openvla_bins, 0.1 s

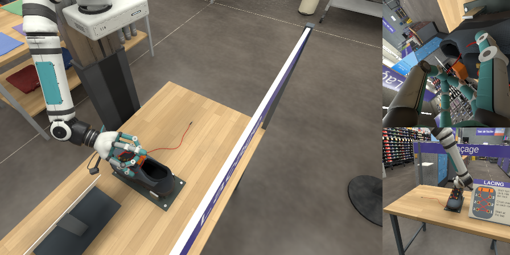R -178 101 736, 89 40 20, 19 -75 63, 1, tips 0 -8 133, 89 -29 145, 5 7 134, -7 5 133, -89 -29 145. Base. Camera 849, 0 -61 -80

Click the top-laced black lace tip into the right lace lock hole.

128 128 128 128 128 128 0 128 128 128 128 128 128 128 128 128 128 127 127 128 128 128 128 128 128
